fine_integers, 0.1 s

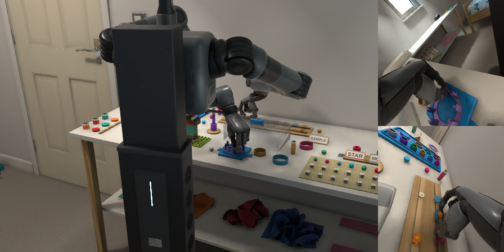R 637 -171 19, 3 -1 -100, 62 78 1, 12, tips 17 26 108, 26 66 109, 6 43 70, -13 40 63. L 245 -194 38, -5 -8 -100, 67 73 -9, 0, tips 17 -35 124, 24 -55 125, 6 -45 64, -14 -43 56. Base. Camera -1179 -463 725, 88 29 -38, 30 -95 -3
63653,-17072,1934,10279,29346,44,1178,1696,2609,10790,2565,6566,10944,560,4308,7048,-1317,4002,6251,24476,-19416,3791,-11313,-29070,1440,0,1653,-3513,12351,2416,-5481,12526,560,-4498,6371,-1354,-4257,5620,0,0,0

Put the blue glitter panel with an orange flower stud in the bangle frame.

63683,-17054,1937,10279,29346,41,1226,1748,2621,10787,2548,6553,10944,560,4340,7465,-1331,4050,6523,24537,-19380,3777,-11316,-29074,1434,0,2002,-4534,12058,2312,-4236,12015,560,-4507,6372,-1342,-4249,5623,1,0,-5
